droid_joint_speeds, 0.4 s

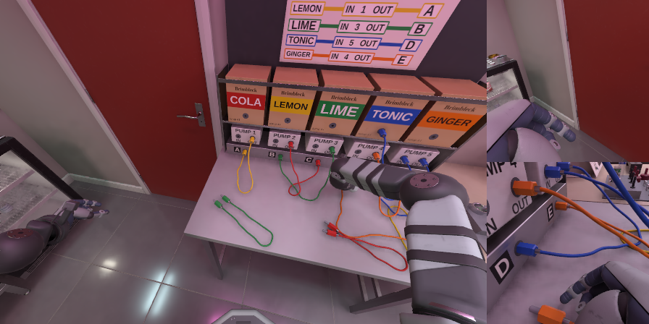R joints 98 33 42 68 56 25 78, 631 -438 38, 72 -6 -69, -30 -93 -23, 17, tips 12 19 104, 13 60 105, 5 36 62, -9 34 55. L joints 138 114 67 139 75 29 -4, 402 412 190, 53 -37 -77, -58 -82 0, 16, tips 13 -19 105, 13 -60 105, 6 -36 62, -8 -34 56. Torso joints 811. Base. Head 0 45. Camera 135 0 647, 71 0 -71, 0 -100 0

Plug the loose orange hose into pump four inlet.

[-0.16, -0.04, -0.03, -0.14, -0.16, 0.01, -0.03, 0.79, 0.000, 0.000, 0.000, 0.000, 0.000, 0.000, 0.000, 0.000, 0.000, 0.000, 0.000, 0.000, 0.00, 0.00, 0.00, 0.01, 0.00, 0.00, 0.01, 0.80, 0.000, 0.000, 0.000, 0.000, 0.000, 0.000, 0.000, 0.000, 0.000, 0.000, 0.000, 0.000, 0.000, 0.000, 0.000, 0.000, 0.00, 0.00]
